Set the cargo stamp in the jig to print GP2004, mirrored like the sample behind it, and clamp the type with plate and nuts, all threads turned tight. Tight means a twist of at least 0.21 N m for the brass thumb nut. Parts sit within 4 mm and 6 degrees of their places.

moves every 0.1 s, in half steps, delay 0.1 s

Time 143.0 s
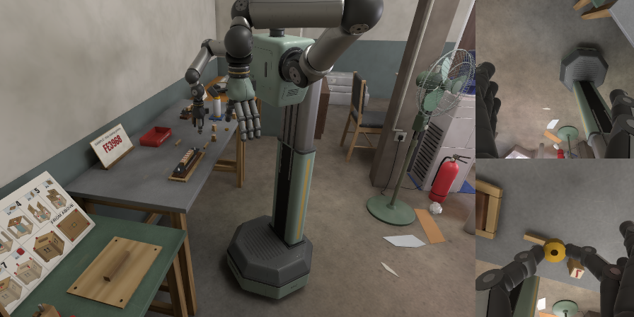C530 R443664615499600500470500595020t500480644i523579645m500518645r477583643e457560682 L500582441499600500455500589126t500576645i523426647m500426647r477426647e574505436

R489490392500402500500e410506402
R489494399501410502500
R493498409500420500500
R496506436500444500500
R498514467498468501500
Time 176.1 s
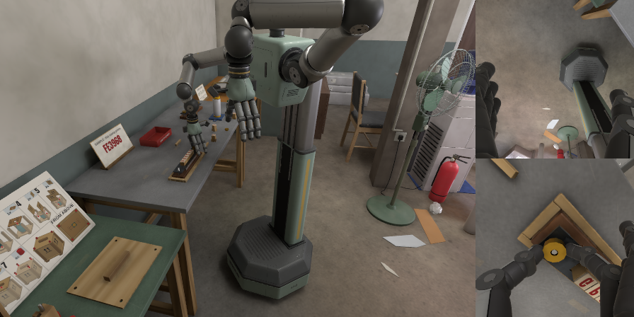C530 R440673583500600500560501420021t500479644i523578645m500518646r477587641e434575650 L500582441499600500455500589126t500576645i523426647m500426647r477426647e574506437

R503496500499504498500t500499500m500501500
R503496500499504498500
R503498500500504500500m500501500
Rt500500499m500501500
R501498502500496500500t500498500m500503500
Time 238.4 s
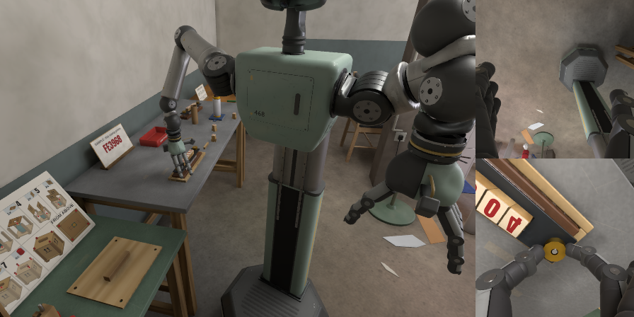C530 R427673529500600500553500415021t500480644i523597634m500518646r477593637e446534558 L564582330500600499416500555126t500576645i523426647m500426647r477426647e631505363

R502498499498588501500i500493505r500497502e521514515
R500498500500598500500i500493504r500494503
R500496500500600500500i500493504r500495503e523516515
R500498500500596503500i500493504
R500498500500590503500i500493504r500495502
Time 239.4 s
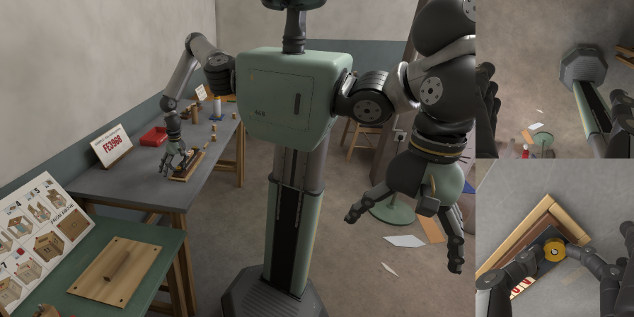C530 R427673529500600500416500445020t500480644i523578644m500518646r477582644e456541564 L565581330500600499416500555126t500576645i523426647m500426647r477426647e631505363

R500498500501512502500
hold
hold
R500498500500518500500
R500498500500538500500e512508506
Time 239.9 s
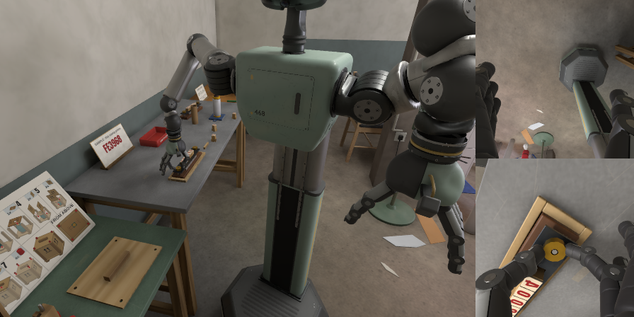C530 R427673529499600500409500458020t500480644i523577645m500518646r477579645e457542565 L565582330500600499416500555126t500576645i523426647m500426647r477426647e631505363

R500496500500546500500
R500496500500544500500
R500498500500528500500
R500498500500512500500
hold
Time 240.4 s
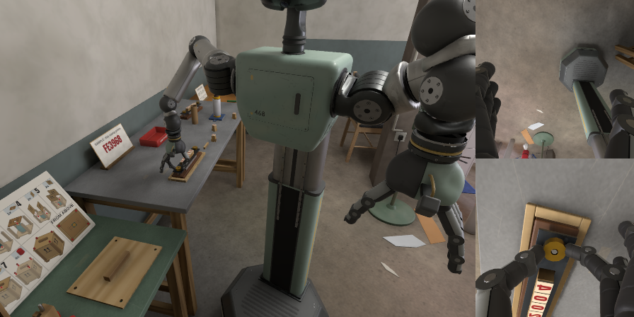C530 R427673529500600501400500490020t500480644i523577645m500518646r477579645e459544566 L565581330500600499416500555126t500576645i523426647m500426647r477426647e631505363

hold
Rt500523490m500467483r500499500
R500500500t500508497m500488496
R500498500t500499500m500500501r500501500
Rm500501500r500501500
hold
Rt500500499m500501499
Rt500498500i500503499m500503500r500503499
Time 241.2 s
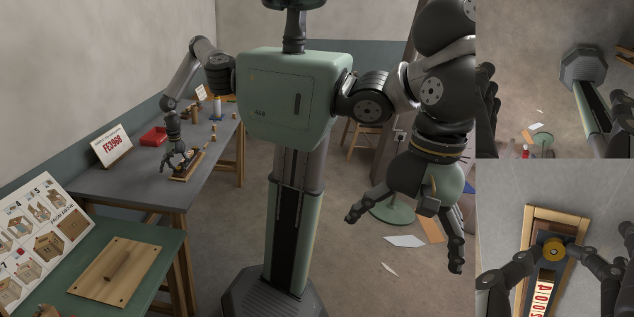C530 R427673529500600501400500492025t500477645i523577645m500520646r477579645e459544566 L565582330500600499416500555126t500576645i523426647m500426647r477426647e631505363

Rt500493500i500510495m500508500r500510495
R503498500t500496500i500513493m500502500r500513492
R503484500t500495500i500513493m500504500r500513491
R502466503t500495500i500511493m500505500r500512491
R504448502t500492500i500509494m500509500r500510492e516456498
R506434501t500490500i500509493m500511500r500508494e518438494
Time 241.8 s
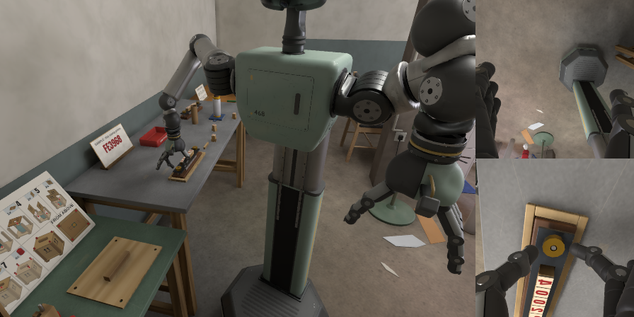C530 R427669529500600501400500492037t500471645i523592637m500526646r477594636e460541566 L564582330500600499416500555126t500576645i523426647m500426647r477426647e631505363

R513422493t500488500m500512500r500505496e527436493
R522418489t500487500i500506496m500512500
R525426490t500487500m500512500r500501499
R525440490t500487500m500512500
R523450491t500487500m500512500e529454489
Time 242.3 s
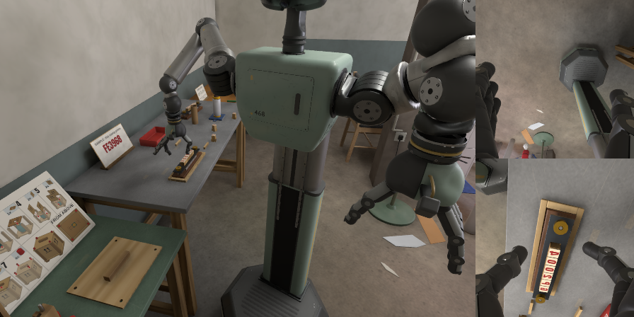C530 R431650527500600501400500492068t500457645i523602629m500542646r477602630e469525564 L565582330500600499416500555126t500576645i523426647m500426647r477426647e631505363

R519458492498500501500t500491500e501420464
R515466494e470394438
R513474493e446390415
R508482494e452418423
Re476462460
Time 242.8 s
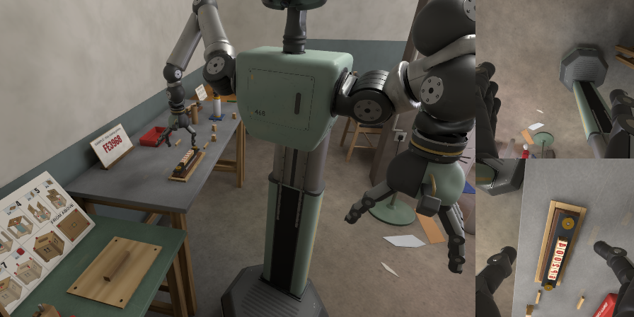C530 R435639525499600501400500492091t500445645i523603629m500554646r477602629e466503551 L565581330500600499416500555126t500576645i523426647m500426647r477426647e631505363

R502498503
hold
hold
hold
hold
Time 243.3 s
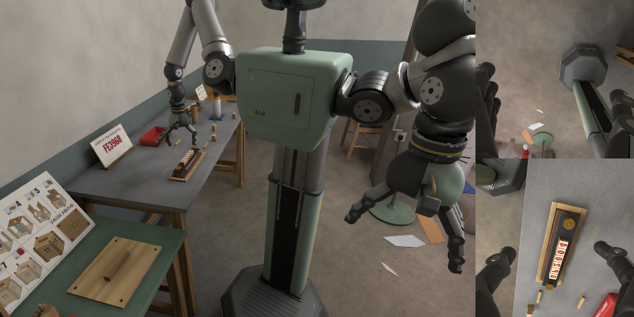C530 R436638525499600500400499492092t500445645i523603629m500554646r477602629e463498546 L565581330499600499416500555126t500576645i523426647m500426647r477426647e631505363

hold
hold
hold
hold
hold
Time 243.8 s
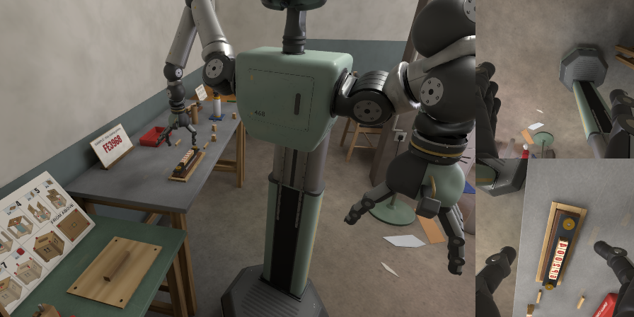C530 R436638525499600500400500492092t500445645i523603629m500554646r477602629e463498546 L564582330500600499416500555126t500576645i523426647m500426647r477426647e631505363

hold
hold
hold
hold
hold
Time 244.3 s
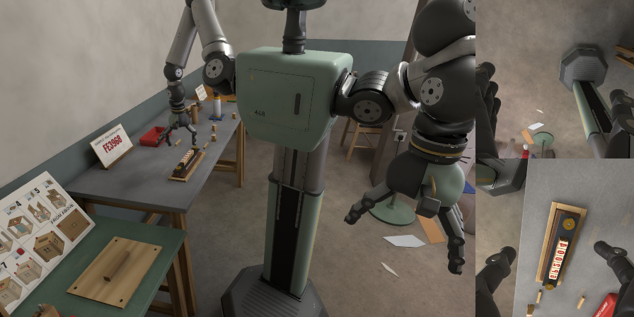C530 R436638525499600500400500492092t500445645i523603629m500554646r477602629e463498546 L565582330500600499416500555126t500576645i523426647m500426647r477426647e631505363

hold
hold
hold
hold
hold
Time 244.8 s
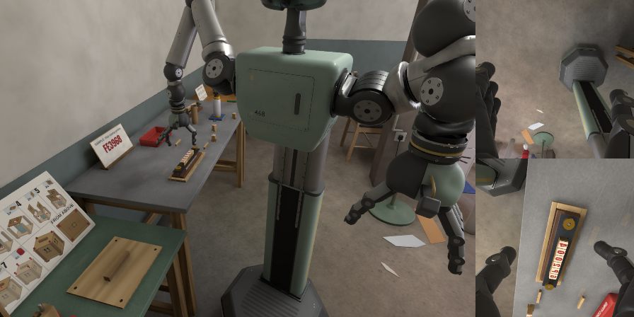C530 R436638525499600500400500492092t500445645i523603629m500554646r477602629e463498546 L565582330500600499416500555126t500576645i523426647m500426647r477426647e631505363

done
